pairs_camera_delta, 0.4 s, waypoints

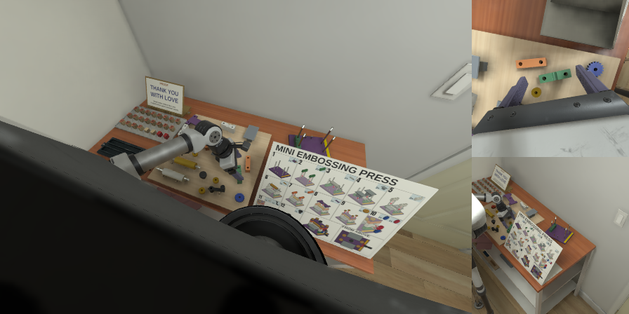R 14 37 646, 43 48 76, 6 83 -56, 96. Base. Head 22 56. Camera 640, 0 -56 -83

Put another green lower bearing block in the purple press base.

position x=-2 y=+35 z=+40 rotation rx=-0.2 ry=-0.8 rz=+0.0 | base forward=+0 left=+0 turn_left=+0.0
